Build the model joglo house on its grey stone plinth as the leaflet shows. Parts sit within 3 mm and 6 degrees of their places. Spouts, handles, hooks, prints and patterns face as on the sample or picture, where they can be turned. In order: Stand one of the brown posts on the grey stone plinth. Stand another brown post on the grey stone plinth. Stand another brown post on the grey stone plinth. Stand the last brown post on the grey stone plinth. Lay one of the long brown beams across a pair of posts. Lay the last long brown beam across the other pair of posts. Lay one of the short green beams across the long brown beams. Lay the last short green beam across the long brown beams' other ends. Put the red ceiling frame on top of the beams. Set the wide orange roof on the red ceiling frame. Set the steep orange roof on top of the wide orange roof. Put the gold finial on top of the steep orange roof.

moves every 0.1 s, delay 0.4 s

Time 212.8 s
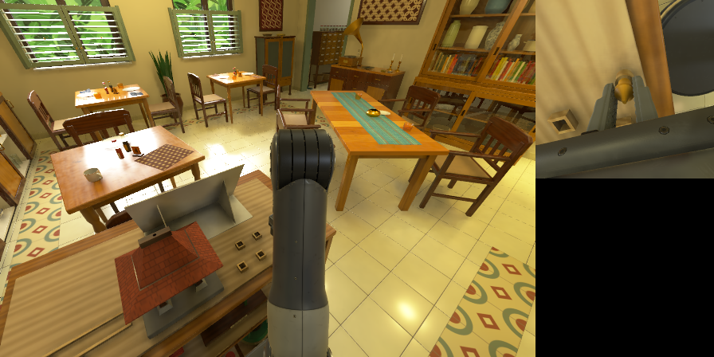C536 R518671371500600500559500419021e517545320

R500494499
R500487499
R497479498
R492473497
R481466492
R472462488
R467462485
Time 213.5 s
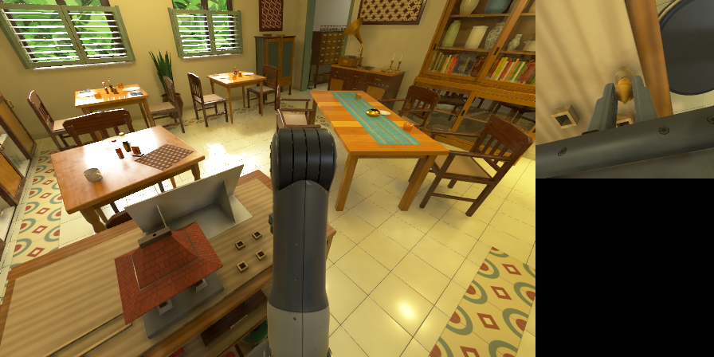C536 R518667371500600500559500419020e517544318

R464463485
R463464484
R463464485
R463465485
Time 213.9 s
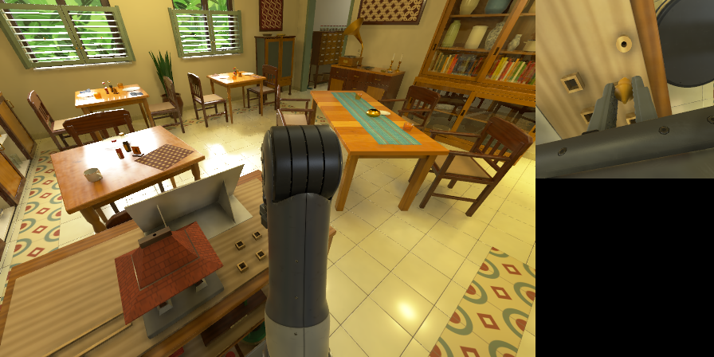C536 R508652367500600501559500419020e514538306

R463465484
R463466484
R462467484
R460468484
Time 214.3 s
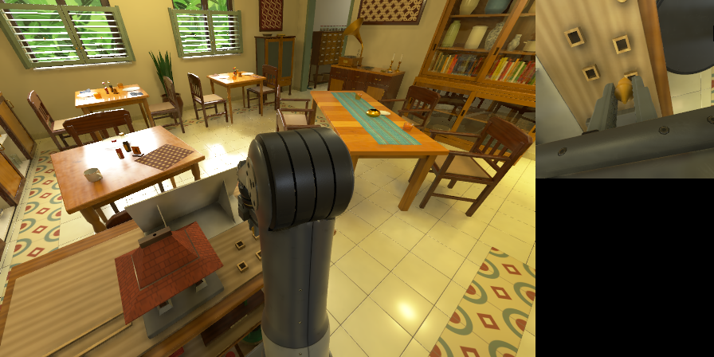C536 R490634360500600501559500419020e511533289

R460469484
R460469483
R459470483
R458472483
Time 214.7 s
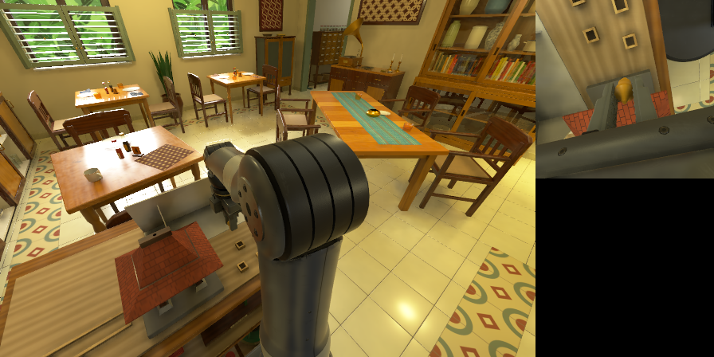C536 R475621354500600501559501419020e511532284

R457474482
R457477482
R457480482
R463491484
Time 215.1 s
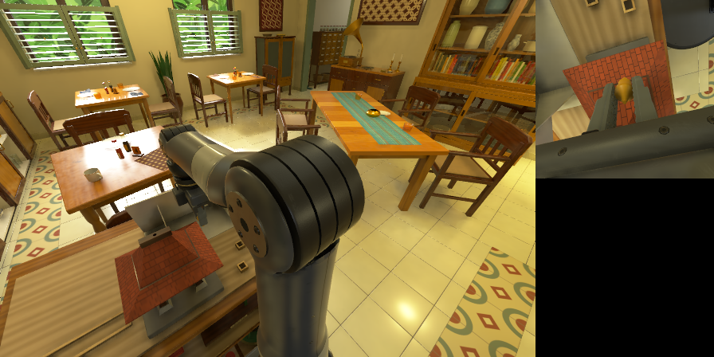C536 R456607346500600501559501419020e509532281

R472503488
R484508493
R494508497
R500506500
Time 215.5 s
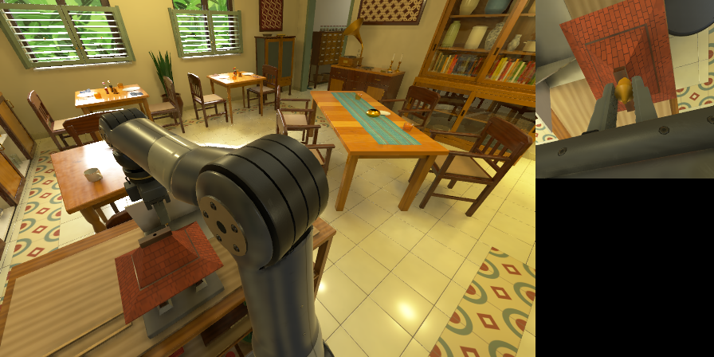C536 R437598338500600501559501419020e503533283

hold
hold
hold
hold
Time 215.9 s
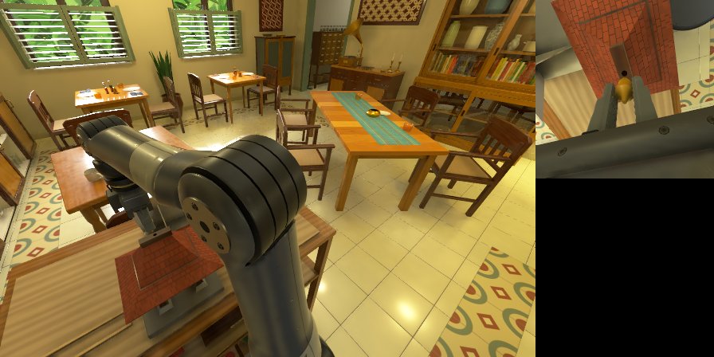C536 R431601335500600500559500419020e499534285

hold
R502499500
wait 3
R501504500
R501508500
R501510500
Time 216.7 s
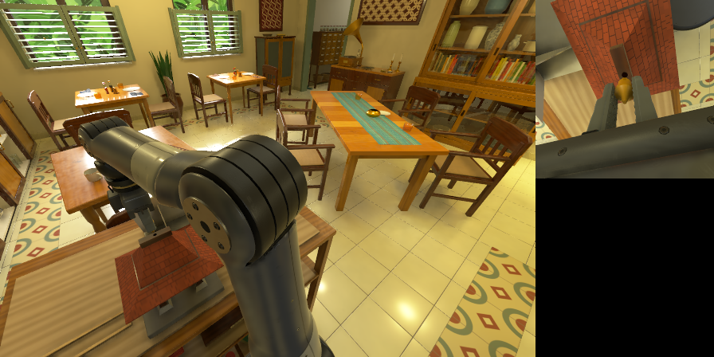C536 R431601336499600500559501419020e499534285

R501510500
R501511500
R501512500
R501509500
hold
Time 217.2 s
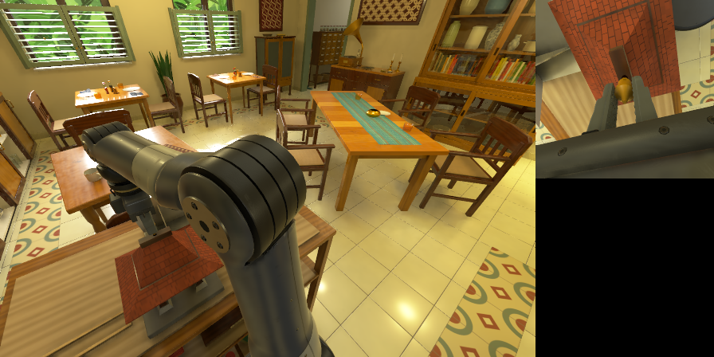C536 R431605336499600500559501419020e498534285

hold
R501501500500500500515
R501500500
hold
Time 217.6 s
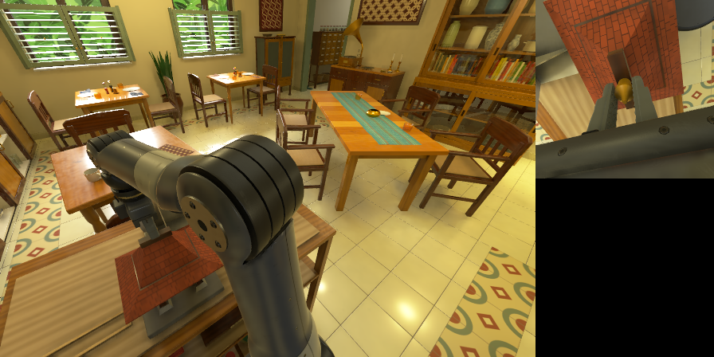C536 R431608336499600501559501419020e498534286

hold
hold
hold
R501499500
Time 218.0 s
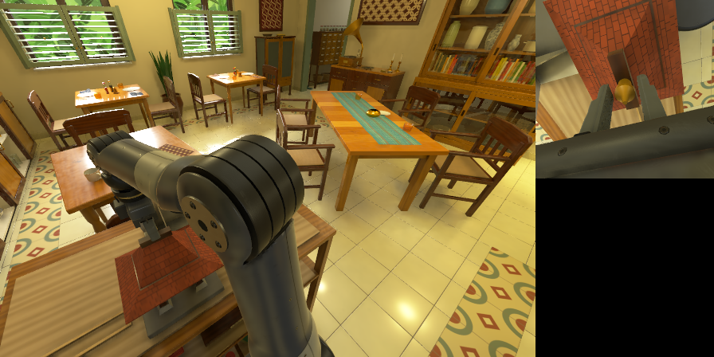C536 R431608336499600501559501419035e498534285

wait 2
R501492500500500500540
R501484500500500500540
R504479501500500500540
R510477503500500500540
R522478506500500500540
R535481509500500500540
